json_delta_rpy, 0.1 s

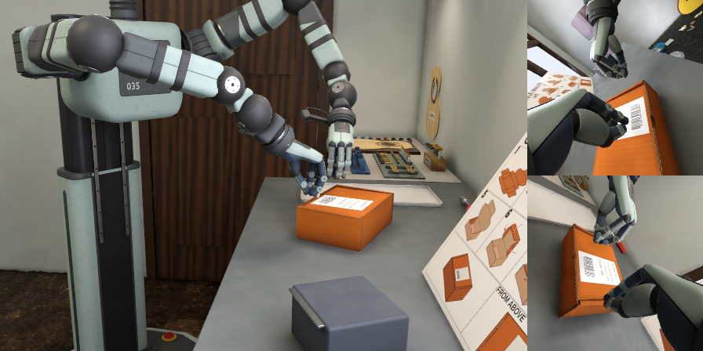R 543 86 114, 2 16 -99, 51 85 14, 0, tips 11 37 104, 16 43 106, 4 43 105, -11 44 103. L 518 213 120, 3 -15 -99, -63 77 -14, 0, tips 11 -35 102, 20 -43 106, 2 -44 106, -11 -44 103. Base. Camera 1133 -700 390, -65 72 -25, 74 67 1

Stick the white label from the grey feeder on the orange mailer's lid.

{"right": {"position": {"x": -1.0, "y": -10.0, "z": 9.4}, "grip": 0.38, "thumb": {"thumb_x": -0.3, "thumb_y": -6.8, "thumb_z": 0.3}, "index": {"index_x": -0.1, "index_y": 6.0, "index_z": 0.2}, "middle": {"middle_x": 0.4, "middle_y": 4.7, "middle_z": 0.2}, "ring": {"ring_x": 0.0, "ring_y": 2.5, "ring_z": -0.1}}, "left": {"position": {"x": 4.3, "y": 15.6, "z": 9.5}, "grip": 0.41, "thumb": {"thumb_x": 0.4, "thumb_y": 3.5, "thumb_z": -0.1}, "index": {"index_x": -0.3, "index_y": -4.2, "index_z": -0.7}, "middle": {"middle_x": 0.1, "middle_y": -3.7, "middle_z": -0.2}, "ring": {"ring_x": 0.5, "ring_y": -4.5, "ring_z": 0.2}}}
